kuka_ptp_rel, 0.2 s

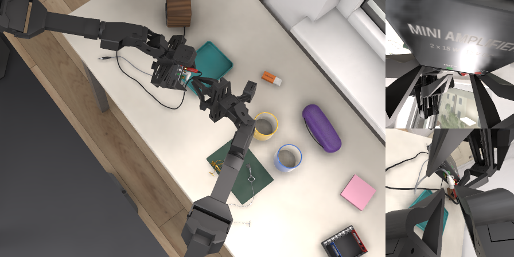R joints 28 43 65 81 63 1, 516 -20 986, -7 96 -28, 21 29 93, 16. L joints 43 34 65 19 41 -27, 504 -1 982, 34 -60 -73, 87 49 0, 63. Camera 116 -376 2449, 20 17 -96, 79 -61 6

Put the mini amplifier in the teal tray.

R: PTP_REL {A1 -2.12, A2 -3.85, A3 4.89, A4 0.02, A5 1.46, A6 -1.62}
L: PTP_REL {A1 -0.06, A2 0.00, A3 -0.01, A4 -0.22, A5 -0.07, A6 0.17}
L: GRIP(58.2)
